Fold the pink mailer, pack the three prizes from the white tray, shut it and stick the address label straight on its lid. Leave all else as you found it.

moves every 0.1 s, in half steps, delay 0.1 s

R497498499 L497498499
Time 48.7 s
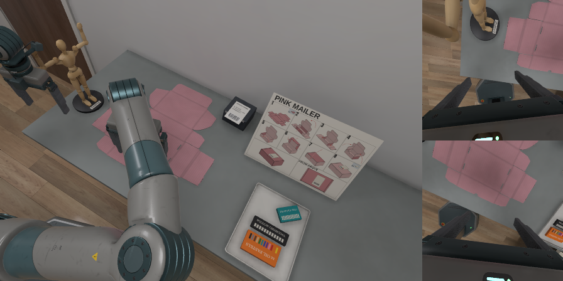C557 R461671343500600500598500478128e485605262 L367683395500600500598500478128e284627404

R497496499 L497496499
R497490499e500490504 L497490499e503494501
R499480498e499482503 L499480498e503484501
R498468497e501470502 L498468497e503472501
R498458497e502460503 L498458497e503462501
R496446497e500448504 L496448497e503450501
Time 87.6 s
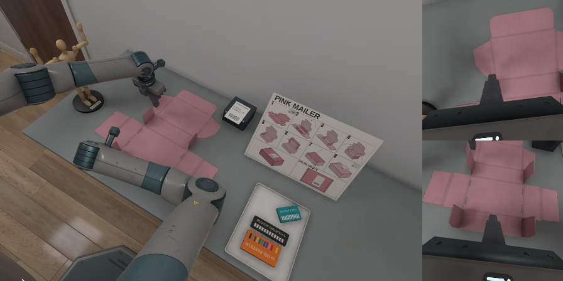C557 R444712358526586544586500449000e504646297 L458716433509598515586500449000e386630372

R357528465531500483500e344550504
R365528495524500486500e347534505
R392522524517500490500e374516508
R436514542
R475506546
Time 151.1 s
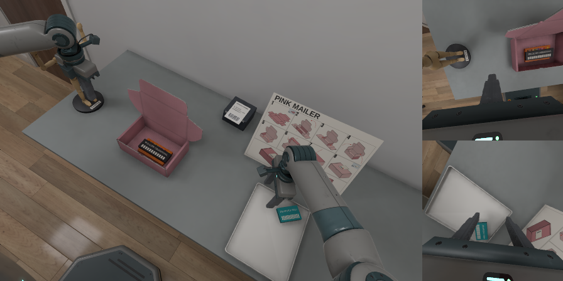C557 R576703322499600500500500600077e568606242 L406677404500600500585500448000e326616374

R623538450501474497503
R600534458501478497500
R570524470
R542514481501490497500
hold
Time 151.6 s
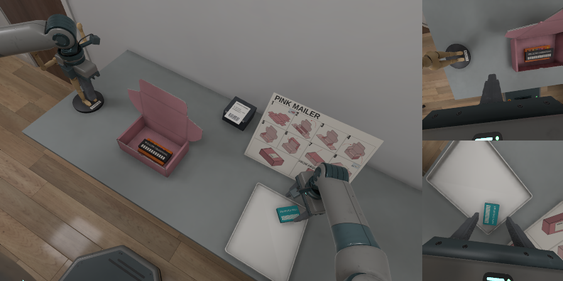C557 R595710315500600500485500599080e567609240 L406677404500600500585500448000e326616374

hold
hold
R499498498500500500500
hold
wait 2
R500520500500500500491
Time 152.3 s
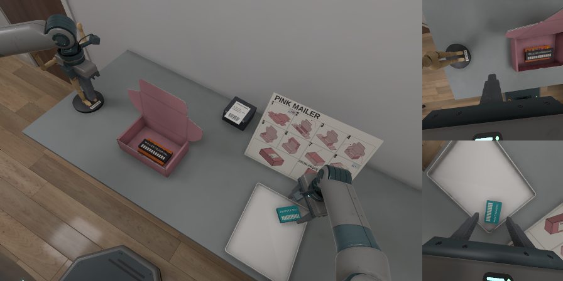C557 R596710314500600500484500599080e567610240 L406677404500600500585500448000e326616374

R502544499
R502562499e483534530
R502564499e482534533
R499558498
R499550498
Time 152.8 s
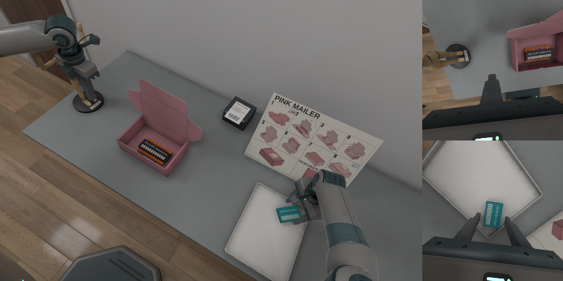C557 R596721314500600500484500599071e565615244 L406677404500600500585500448000e326616374

R498542497
R499532498
hold
hold
R499502498
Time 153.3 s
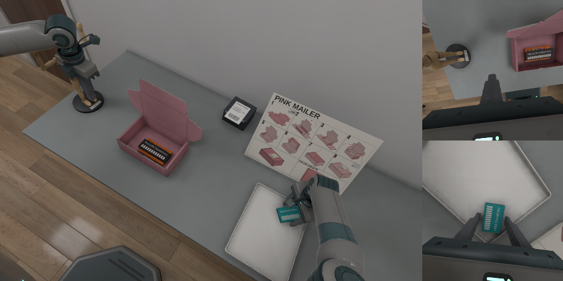C557 R596727314500600500484500599071e563619247 L406677404500600500585500448000e326616374

hold
R499498498500500500460
R499496498500500500460
R497496499500500500460
R497496499500500500490
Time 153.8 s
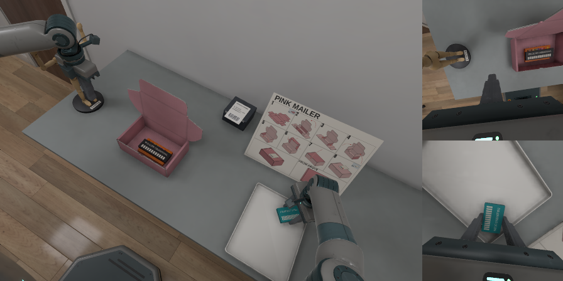C557 R596727314500600500484500599054e563619247 L406677404500600500585500448000e326616374

R499496498500500500490
R499494498500500500490
R499488498
R497478499
R499458498
R498430497
R496424497
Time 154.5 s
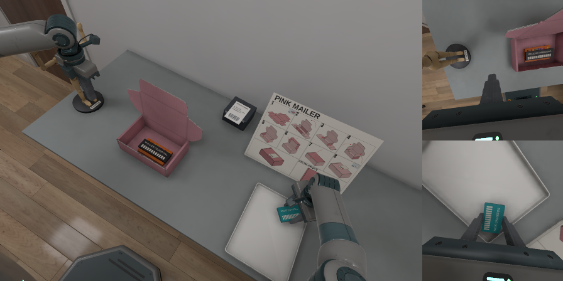C557 R596724314500600500484500599054e565616245 L406677404500600500585500448000e326616374

R497442499
hold
hold
R499494498
hold
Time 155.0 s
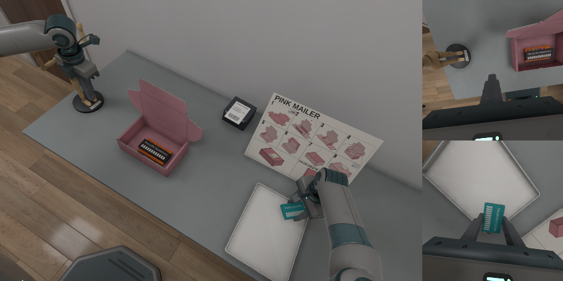C557 R596715314500600500484500599054e566612242 L406677404500600500585500448000e326616374

hold
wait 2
R496498500
hold
hold
R496496497
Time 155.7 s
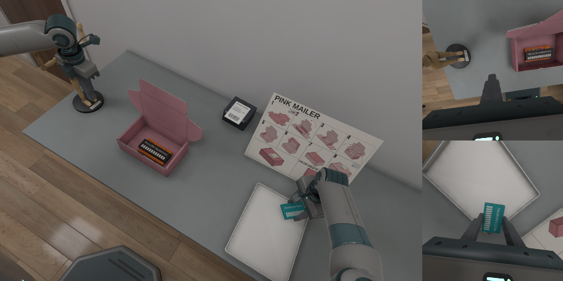C557 R596715314500600500484500599054e566612242 L406677404500600500585500448000e326616374

hold
hold
hold
R474482507500506500500
R448466517500512500500e505480504
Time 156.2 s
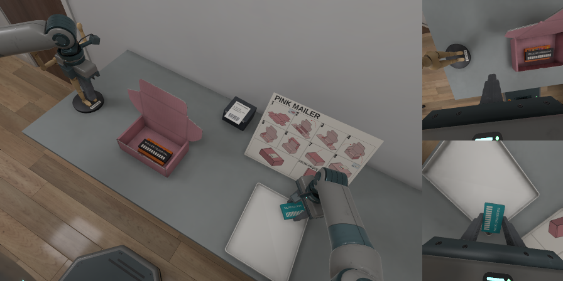C557 R596715314500600500484500599054e566612242 L406677404500600500585500448000e326616374

R411444533500520500500e507468505
R384430542500526500500e507464508
R361428550500530500500e503470521
R348436552500532500500e497478536
R340456557498534501500
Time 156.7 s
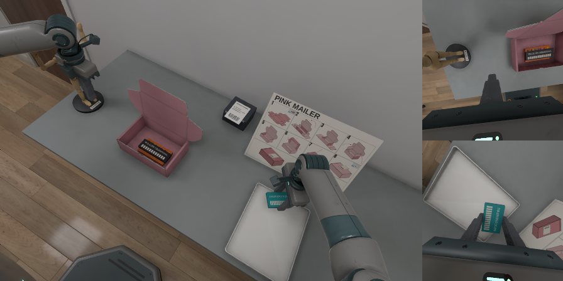C557 R574703323501600500502500600054e568606243 L406677404500600500585500448000e326616374

R336472559498536501500
R333486558499536503500
R333492558501536502500
R332496557501536502500e462524588
R333498558500536500500e455522596
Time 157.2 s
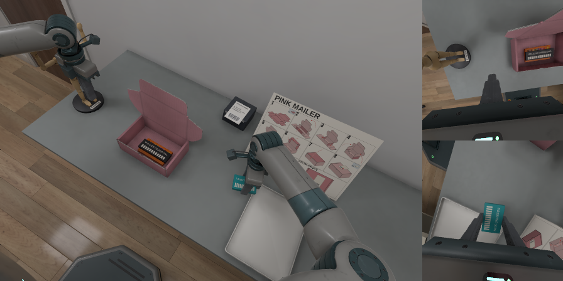C557 R545700334500600500523500597054e565607253 L406677404500600500585500448000e326616374

R333498561500534500500e447522603
R334498564500530500500e438522607
R336496568501526502500
R339498573501520502500
R342498578501514502500
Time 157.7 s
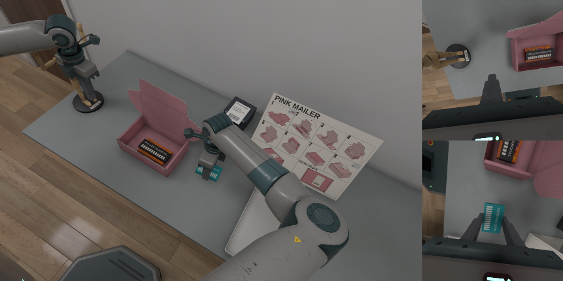C557 R510700348500600499545501590054e552612276 L406677404500600500585500448000e326616374

R344498582500510500500
R345496584502508499500e389516614
R346496585502506499500e380512613
R346496585502506499500e371510606
R351500583503506501500e366512597
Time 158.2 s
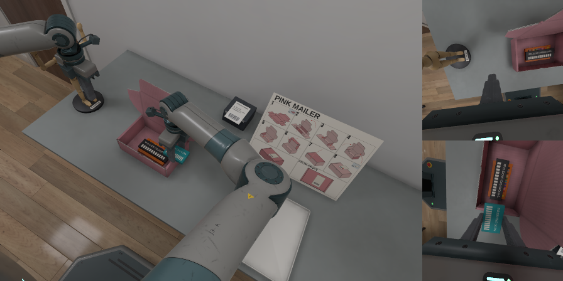C557 R483700363500600499549501587054e535615294 L406677404500600500585500448000e326616374

R372520574
R399542561503504501500
R437562539
R470570521
R493570508
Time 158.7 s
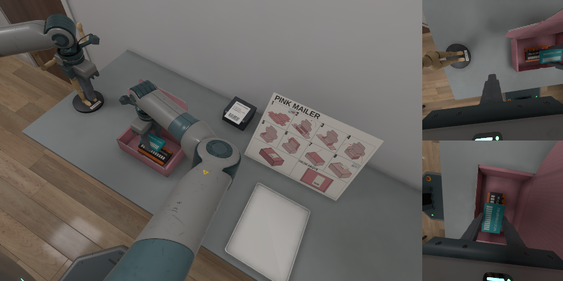C557 R461708377500600499552501585054e510621309 L406677404500600500585500448000e326616374

R500564500
R501554497
R501542497
R499526498
R501514497
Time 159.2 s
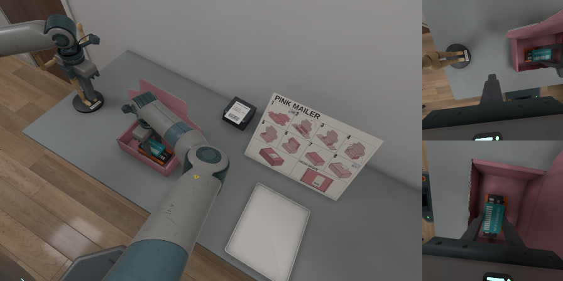C557 R461719377500600500552500585054e506627308 L406677404500600500585500448000e326616374

hold
hold
hold
hold
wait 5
Le502492503
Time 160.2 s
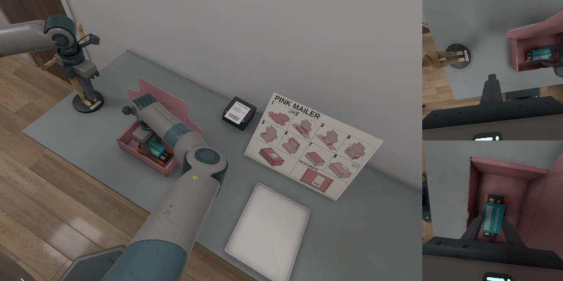C557 R461720377500600500552500586054e506628308 L406677404500600500585500448000e326616374

Le500474509
Le498456513
Le499448514
R503498496 Le499444514
Le501444513
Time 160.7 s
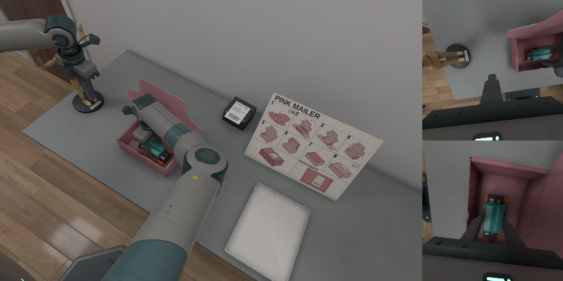C557 R461720377500600500552500586054e506628308 L406677404500600500585500448000e325608376

Le502446512
Le504450511
hold
hold
hold
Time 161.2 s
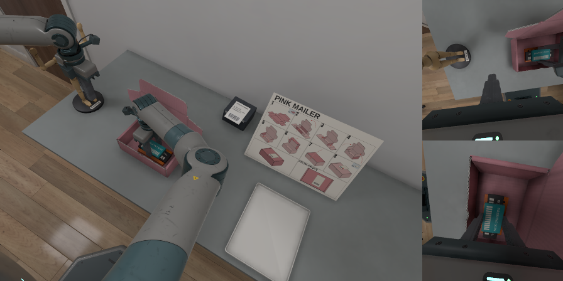C557 R461720377500600500552500586054e506628308 L406677404500600500585500448000e325600378

hold
hold
R501496497500500500512
hold
hold
R499498498
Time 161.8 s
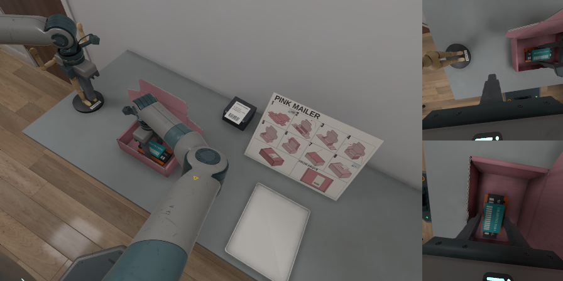C557 R461720377500600500552500585066e506628308 L406677404500600500585500448000e325600378

R499496498
R501490497
R503472496e504482507
R504430495501500502500e527460503
R513396486504500507500e557446496 L503496496500502500510
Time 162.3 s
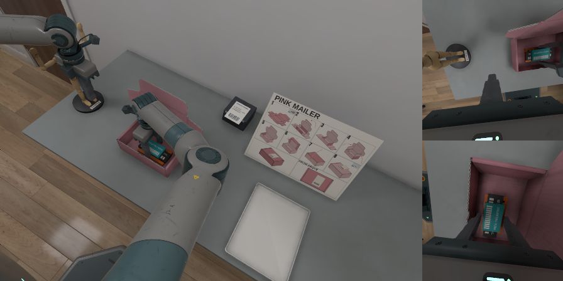C557 R461716377500600500552500586066e508625309 L406677404500600500585500448000e325600378

R538398465512500521500 L511488499501514497507
R565422441519500535497 L521478500502528492507
R589450421526500547500 L536464503504548486500
R599466411532500553460 L548452503506566483510
R587488422528500546460 L555444504507578480500
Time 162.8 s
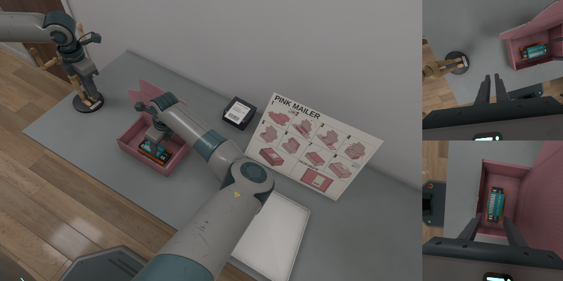C557 R471702369482598511552500586048e529622297 L409674405505600501576497435023e325599378

R563508440521500534467 L558442505508584477508
R533514465512500521500 L558440506508586477500e513484507
R515512482 L557442507508588477509e518486508
L558440506508588477500e524486510
L561440503508588477508e529486511
